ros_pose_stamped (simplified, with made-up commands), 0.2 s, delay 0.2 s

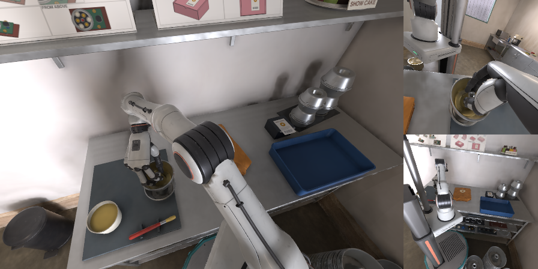R 213 490 1012, -1 -31 -95, -95 -30 11, 18, tips 21 47 176, 32 81 176, 9 92 178, -15 61 80, -31 59 72. Base. Head 26 50. Camera 9 194 1645, 58 28 -77, 44 -90 0
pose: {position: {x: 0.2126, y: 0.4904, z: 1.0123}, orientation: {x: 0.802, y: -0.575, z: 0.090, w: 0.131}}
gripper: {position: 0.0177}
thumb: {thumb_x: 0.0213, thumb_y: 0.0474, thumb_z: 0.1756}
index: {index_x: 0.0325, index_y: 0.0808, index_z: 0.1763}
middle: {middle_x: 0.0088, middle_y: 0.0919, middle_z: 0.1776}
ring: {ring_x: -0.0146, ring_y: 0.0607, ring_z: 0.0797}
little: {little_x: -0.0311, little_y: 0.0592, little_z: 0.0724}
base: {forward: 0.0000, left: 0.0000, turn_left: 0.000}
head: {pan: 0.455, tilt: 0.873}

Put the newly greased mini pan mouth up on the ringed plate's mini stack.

pose: {position: {x: 0.2752, y: 0.4689, z: 1.0179}, orientation: {x: 0.673, y: -0.731, z: 0.026, w: 0.106}}
gripper: {position: 0.0032}
thumb: {thumb_x: 0.0222, thumb_y: 0.0722, thumb_z: 0.1672}
index: {index_x: 0.0313, index_y: 0.0731, index_z: 0.1732}
middle: {middle_x: 0.0081, middle_y: 0.0740, middle_z: 0.1703}
ring: {ring_x: -0.0146, ring_y: 0.0608, ring_z: 0.0794}
little: {little_x: -0.0303, little_y: 0.0590, little_z: 0.0728}
